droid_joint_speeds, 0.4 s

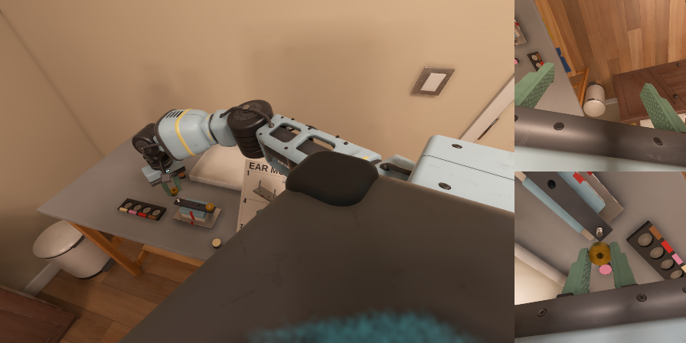R joints 96 18 -105 50 -83 74 -143, 609 -192 913, 0 0 -100, 9 100 0, 25. L joints 121 31 -75 86 -74 115 -119, 459 176 1280, 0 0 -100, 0 100 0, 110. Torso joints 501. Base. Head -47 44. Camera 92 -60 1430, 49 -53 -69, -74 -68 0

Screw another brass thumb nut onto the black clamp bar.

[-0.01, -0.03, 0.00, -0.03, -0.01, -0.01, -0.04, 0.99, 0.00, 0.00, 0.00, 0.00, 0.00, 0.00, -0.01, 0.00, 0.000, 0.000, 0.000, 0.000, 0.00, 0.00]
